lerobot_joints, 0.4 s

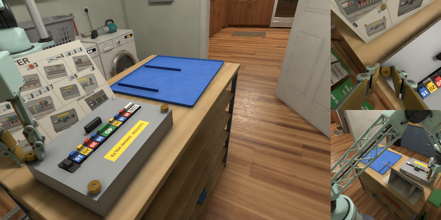R joints 26 48 91 1 41 15, 798 -375 981, 0 1 -100, 67 74 1, 35. Torso joints 220. Base. Camera 1305 -487 1312, -46 69 -55, 86 51 -9
{"j1.pos": 26.2, "j2.pos": 48.3, "j3.pos": 91.1, "j4.pos": 0.9, "j5.pos": 40.8, "j6.pos": 15.0, "grip.pos": 20, "t1.pos": 220.3, "forward.pos": 0.0, "left.pos": 0.0, "turn_left.pos": 0.0}

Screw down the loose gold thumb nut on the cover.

{"j1.pos": 26.1, "j2.pos": 48.4, "j3.pos": 90.8, "j4.pos": 0.4, "j5.pos": 41.3, "j6.pos": -22.4, "grip.pos": 20, "t1.pos": 220.3, "forward.pos": 0.0, "left.pos": 0.0, "turn_left.pos": 0.0}
